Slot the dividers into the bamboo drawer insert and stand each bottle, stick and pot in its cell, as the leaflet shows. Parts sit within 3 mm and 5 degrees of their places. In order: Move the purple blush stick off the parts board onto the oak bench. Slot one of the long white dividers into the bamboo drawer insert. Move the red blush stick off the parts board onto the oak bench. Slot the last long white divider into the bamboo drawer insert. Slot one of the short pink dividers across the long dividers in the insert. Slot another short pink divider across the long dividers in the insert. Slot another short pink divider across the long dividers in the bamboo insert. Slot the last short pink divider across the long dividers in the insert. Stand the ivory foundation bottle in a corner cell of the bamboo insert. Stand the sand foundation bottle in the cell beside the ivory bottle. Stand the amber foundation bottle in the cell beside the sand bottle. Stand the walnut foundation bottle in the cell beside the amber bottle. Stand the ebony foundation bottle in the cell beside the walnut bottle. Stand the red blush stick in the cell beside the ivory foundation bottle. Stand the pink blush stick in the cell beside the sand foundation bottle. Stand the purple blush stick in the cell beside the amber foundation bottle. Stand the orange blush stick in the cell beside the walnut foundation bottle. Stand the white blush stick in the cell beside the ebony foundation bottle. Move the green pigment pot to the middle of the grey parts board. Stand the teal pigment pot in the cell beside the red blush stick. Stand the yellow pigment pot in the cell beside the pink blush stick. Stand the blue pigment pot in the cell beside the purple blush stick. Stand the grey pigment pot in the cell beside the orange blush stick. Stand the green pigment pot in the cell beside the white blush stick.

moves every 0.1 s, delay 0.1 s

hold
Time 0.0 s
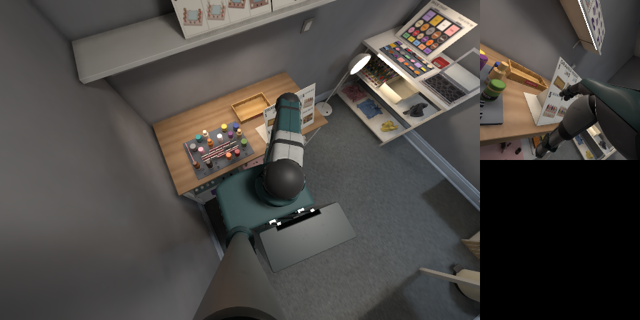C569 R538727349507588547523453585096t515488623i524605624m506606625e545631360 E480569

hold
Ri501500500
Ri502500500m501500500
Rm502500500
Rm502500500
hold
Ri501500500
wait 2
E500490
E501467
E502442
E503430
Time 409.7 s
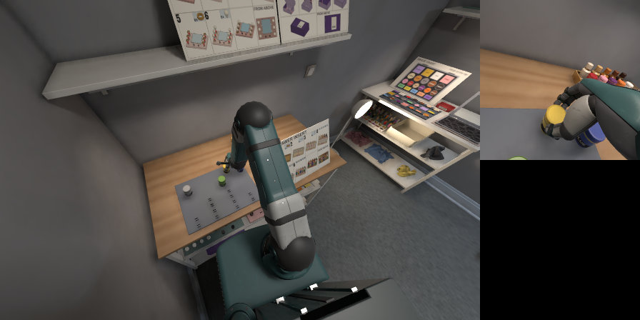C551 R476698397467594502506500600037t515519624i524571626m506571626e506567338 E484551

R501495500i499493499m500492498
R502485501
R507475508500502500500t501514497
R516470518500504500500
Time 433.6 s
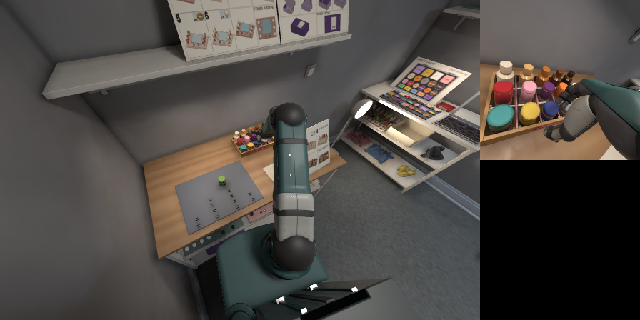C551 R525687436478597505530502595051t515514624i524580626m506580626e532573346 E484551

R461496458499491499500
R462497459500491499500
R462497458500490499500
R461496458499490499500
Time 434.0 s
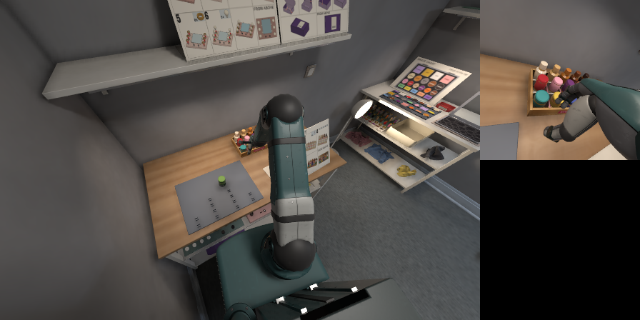C551 R510685418480598503517501599051t515514624i524580626m506580626e525563338 E484551

R461496458499490499500
R461496458500489499500
R461496458500488499500
R461496458500488499500
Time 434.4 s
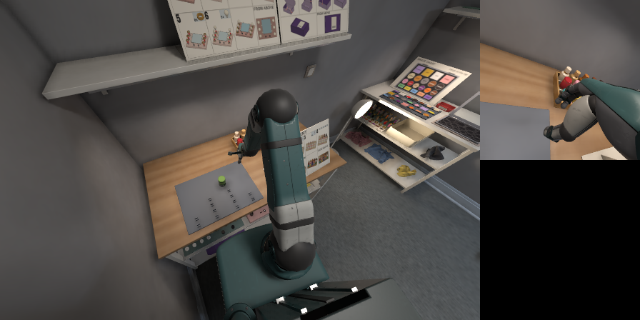C551 R494683399482598500501500600051t515514624i524580626m506580626e518556331 E484551

R461497458500488499500
R461498458500487499500
R462501460500487499500
R465505463500488499500
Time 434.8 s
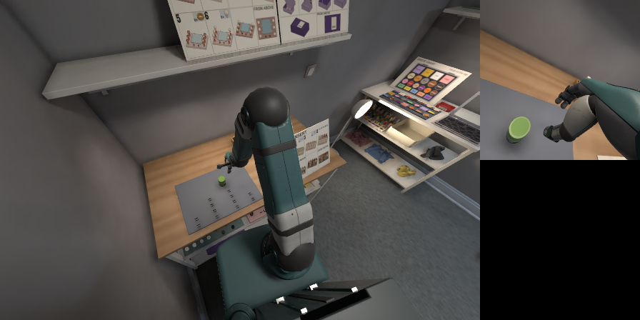C551 R479682381484599497482500598051t515514624i524580626m506580626e511551323 E484551

R477512477500493500500
R490517491
R497513498499499500500
R499507499
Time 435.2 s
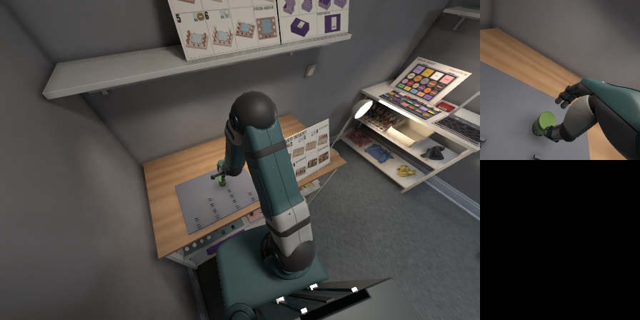C551 R471688373485599496473500596051t515514624i524580626m506580626e504553322 E484551

R499502499500500500500
hold
hold
hold
R500510501
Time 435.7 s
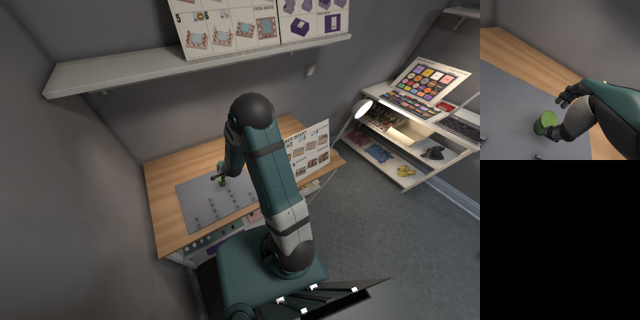C551 R471689373485599496472500596051t515514624i524580626m506580626e503554323 E484551

R499520502
R499523502
R500519501
R501511499
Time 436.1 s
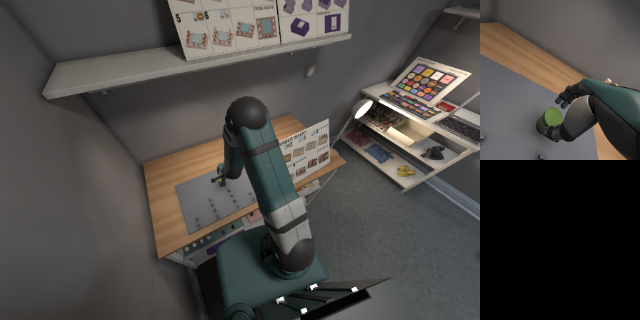C551 R471696373485599495472500596051t515514624i524580626m506580626e501559328 E484551

hold
R500500500
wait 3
Rt500506500i500495500m501495500
hold
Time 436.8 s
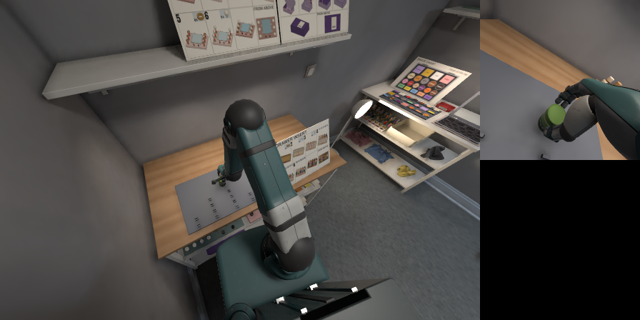C551 R471698373485599495473500596051t515514624i524580626m506580626e500561330 E484551

Ri500495500m500495500
Rt500504500i500494500m500494500
Rt500504500i500494500m500495500
Rt500499500i500494500m500494500
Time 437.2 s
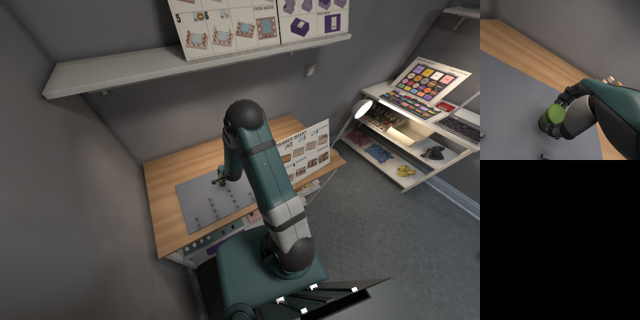C551 R471698373485599495473500596039t516519625i524574626m506574626e500561330 E484551

Rt500504499i500498499m500499499
Rt500510498i499497499m500498498
Rt501516497i499496499m500496498
hold
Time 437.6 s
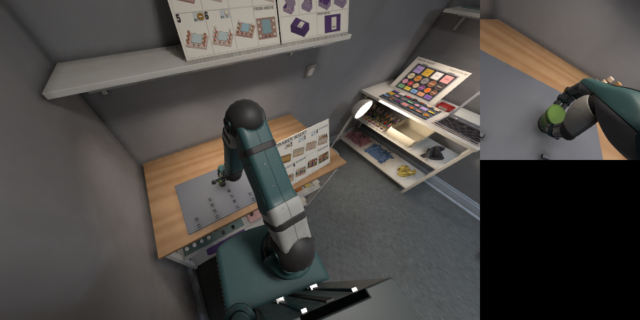C551 R471698373485599495473500596037t515519624i524571625m507572625e500561330 E484551

R501494501i499493499m500493499
R503482503500501500500
R512476512500504500500
R525477525500508500500
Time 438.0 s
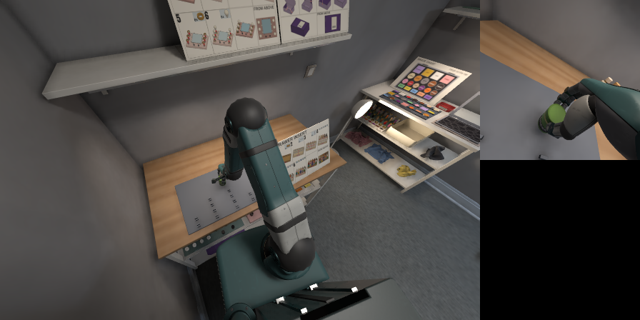C551 R471695374485599496473500596036t515521624i524571626m507572626e502559328 E484551

R534483535500511500500
R538489539500511500500
R539493541500511500500
R540494541500511500500
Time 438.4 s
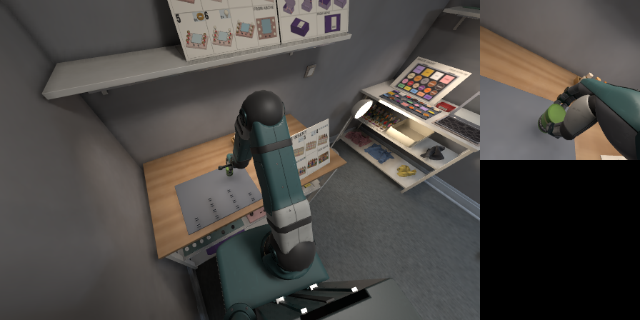C551 R484687387484599498487500599036t515521624i524571626m507572626e511555328 E484551

R541494541501510500500
R541493540501510500500
R541493540500509500500
R541493540500509500500
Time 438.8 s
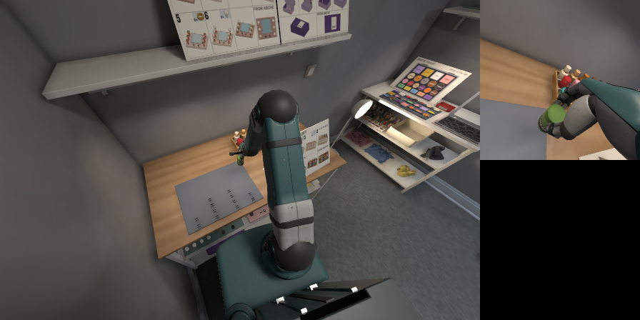C551 R500685405484599500503500600036t515521624i524571626m507572626e520557333 E484551

R541494540501508500500
R541493541501508500500
R541494540500508500500
R541494540500507500500
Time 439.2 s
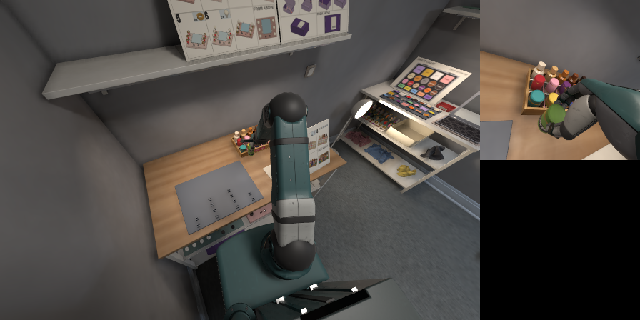C551 R517682423484599502516500599036t515521624i524571626m507572626e527562338 E484551

R540493540501506499500
R540493540501506500500
R540493540501506500500
R540493540501506500500
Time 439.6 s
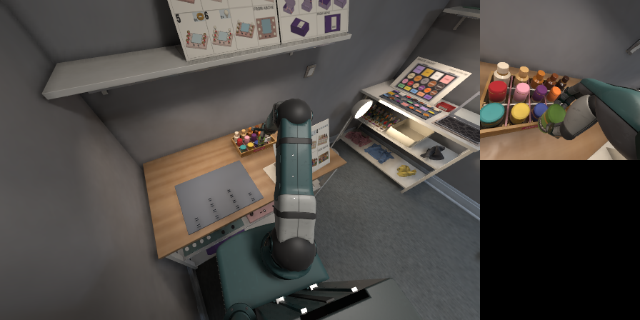C551 R534679440484599504526501597036t515521624i524571626m507572626e535570343 E484551

R538500537501505500500
R534512533500504500500
R524520524501503500500
R511522511
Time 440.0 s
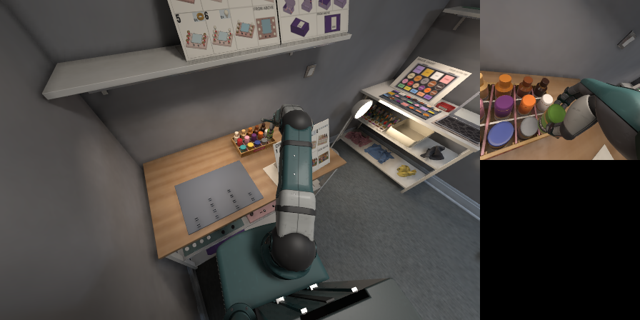C551 R550680457485599504534501594036t515521624i524571626m507572626e541584350 E484551

R503517502
R501510500
R501504500500500500500
hold
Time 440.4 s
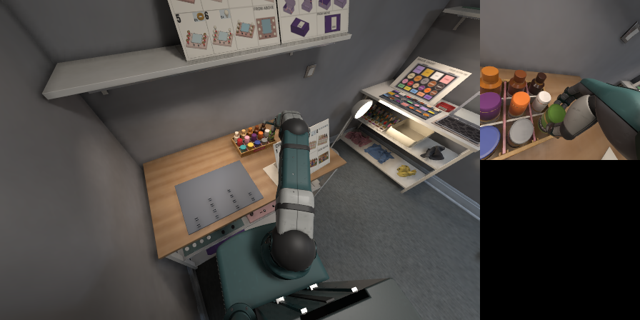C551 R553687460485599506535500594036t515521624i524571626m507572626e543592353 E484551

hold
R500508499500501500500
R500517499500501501500
R500522500
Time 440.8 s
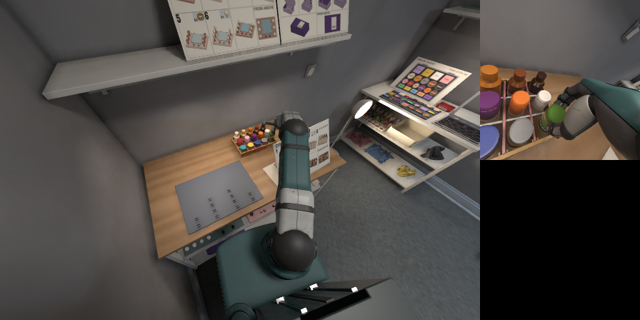C551 R553689460485599505535500594036t515521624i524571626m507572626e543593353 E484551

R499521500
R499517500
R500511500
hold
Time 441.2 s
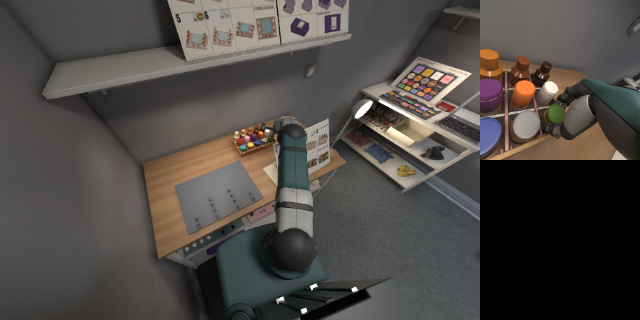C551 R553698460484599505536501593036t515521624i524571626m507572626e543599355 E484551

hold
hold
R500500500t502510499i499495499m499495499
Rt501503500i500498500m500498500
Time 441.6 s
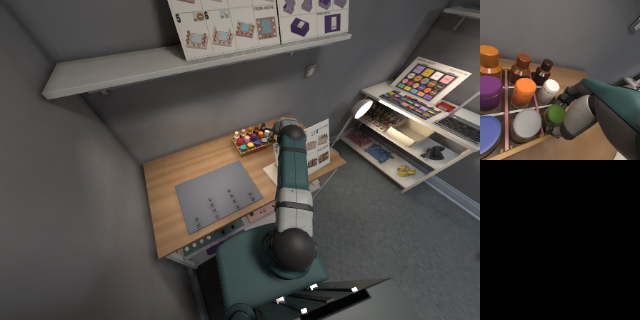C551 R553699460484599506536500593036t515521624i524571626m507572626e543600355 E484551

Rt500499500i500501500m500501500
Rt499497500i500503500m501504500
Rt499496500i500505500m500505500
Rt499493500i500508500m500507500
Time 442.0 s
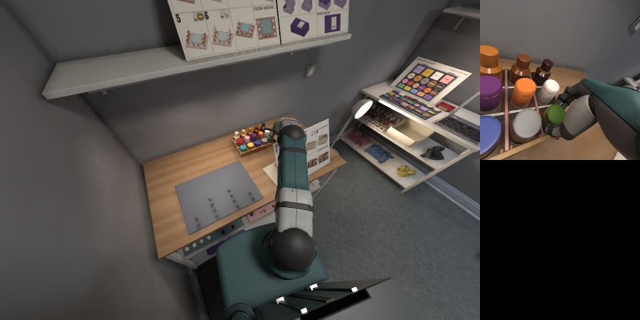C551 R553699460484599506536500593041t516518624i524574626m507574626e543600355 E484551

Rt500496500i500506500
hold
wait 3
Ri500499500
R500498500
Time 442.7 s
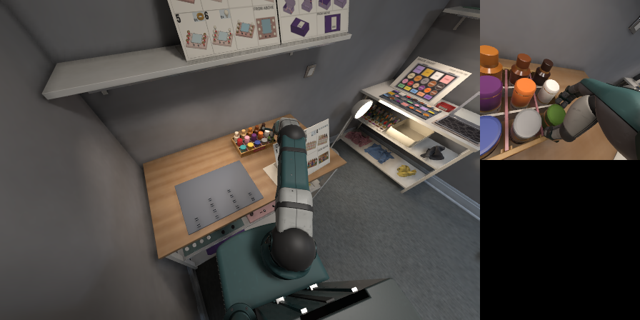C551 R553699460484599506536500593052t515513625i524580626m507580626e543600355 E484551

R500488499
R500476498t500501500
R500462495499499499500
R499453490499497498500
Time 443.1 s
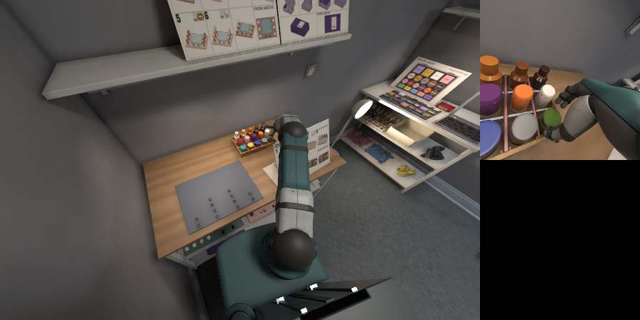C551 R553692459484599506536500593051t515513625i524580626m507581626e543596354 E484551

R499451482499494495500
R498453475498491494500
R498457470498490493500
R498462469498490492500
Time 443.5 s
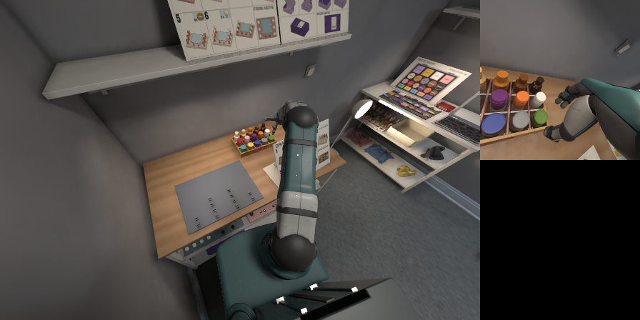C551 R552671450492600503526499597051t515514625i524579626m507581626e542576347 E484551

R498471475498491494500
R498482484498494496500
R499491492498497498500
R500496497
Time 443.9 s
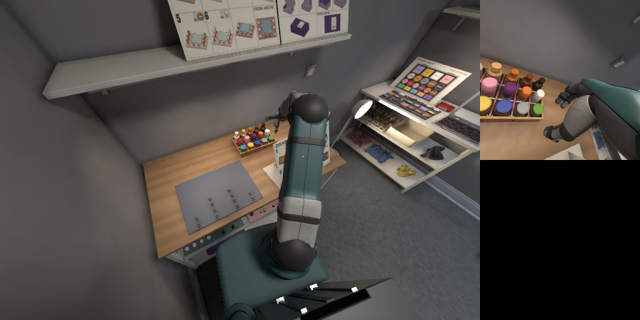C551 R552660441500600501515499599051t515514625i524579626m507581626e541562337 E484551

hold
hold
R500500500
hold
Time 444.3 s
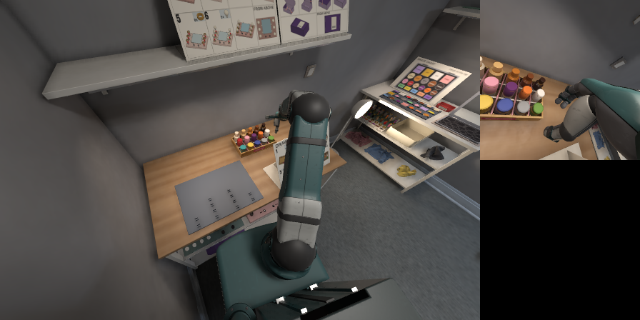C551 R552659440500600500515500599051t515514625i524579626m507581626e540561337 E484551

hold
hold
hold
hold
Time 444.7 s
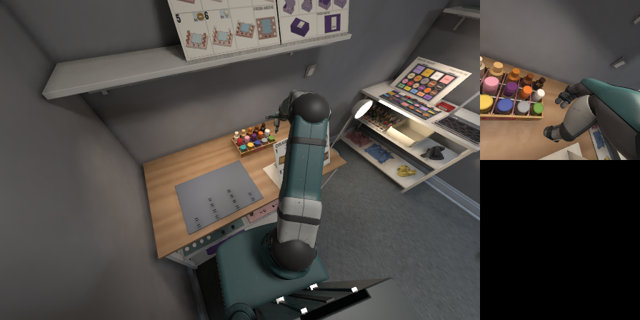C551 R552659440500600500515500599051t515514625i524579626m507581626e540561337 E484551

done
